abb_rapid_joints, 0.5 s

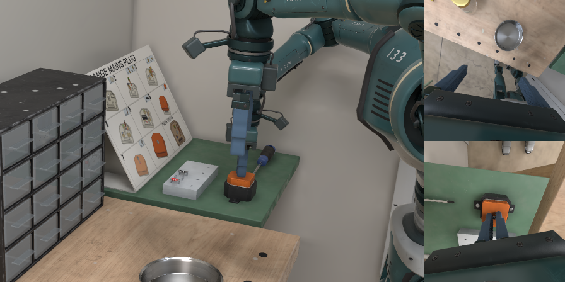R joints 91 62 -116 114 -101 67 45, 388 -283 63, 1 0 -100, -16 99 0, 8. L joints -20 131 34 118 128 -79 44, 364 262 341, 0 0 -100, 0 -100 0, 110. Torso joints 504. Base. Camera 304 1292 694, 10 -94 -34, -99 -13 7
T_ROB_R: MoveAbsJ [90.6,62.1,-115.8,114.4,-101.1,67.0,45.4], vmax, fine, tool0;
T_ROB_R: g_MoveTo 7.8;
T_ROB_L: MoveAbsJ [-20.1,131.0,34.4,117.7,127.6,-79.4,43.8], vmax, fine, tool0;
T_ROB_L: g_MoveTo 110.0;
Set_torso [504.0];
Set_base [0.0,0.0,0.0];

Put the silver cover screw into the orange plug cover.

T_ROB_R: MoveAbsJ [89.3,62.4,-114.2,114.1,-101.3,67.4,106.6], vmax, fine, tool0;
T_ROB_R: g_MoveTo 0.0;
T_ROB_L: MoveAbsJ [-20.2,131.0,34.4,117.7,127.5,-79.3,43.8], vmax, fine, tool0;
Set_base [-0.2,-0.1,0.0];
